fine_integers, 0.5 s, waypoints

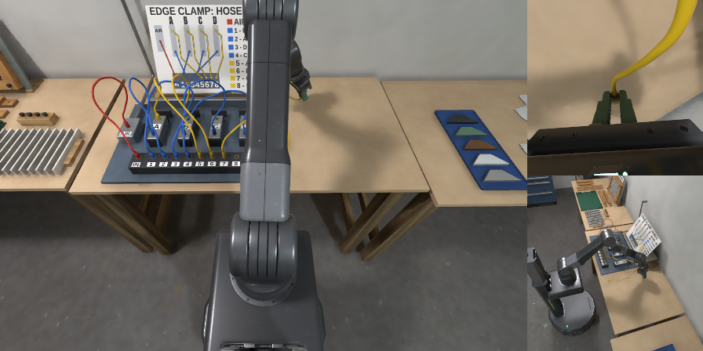R 734 -161 886, 21 -36 -91, 87 49 1, 12. Base. Head 0 55. Camera -95 0 1514, 57 0 -82, 0 -100 0
73438,-16095,88599,13981,23701,-2965,1235,0,0,0,-12,9599

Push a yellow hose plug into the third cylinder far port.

68813,-13746,106739,15906,27268,73,0,-4,13,0,-7,9596
